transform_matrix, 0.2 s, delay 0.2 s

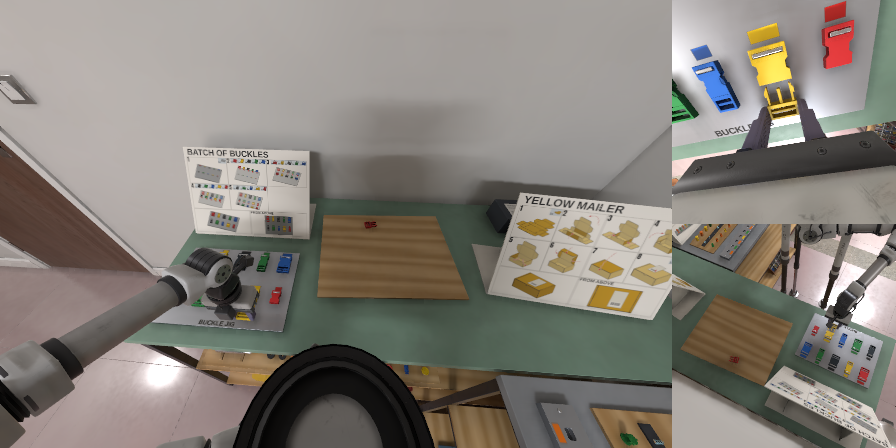R 489 240 28, -1 0 -100, -10 -100 0, 37. Base. Camera 250 -2 626, 69 -1 -73, -2 -100 0
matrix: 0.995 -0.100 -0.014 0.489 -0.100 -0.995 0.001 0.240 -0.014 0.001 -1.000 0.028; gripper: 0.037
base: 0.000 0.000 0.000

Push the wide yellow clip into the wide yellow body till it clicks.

matrix: 0.995 -0.099 -0.013 0.499 -0.099 -0.995 0.001 0.239 -0.013 0.000 -1.000 0.026; gripper: 0.027
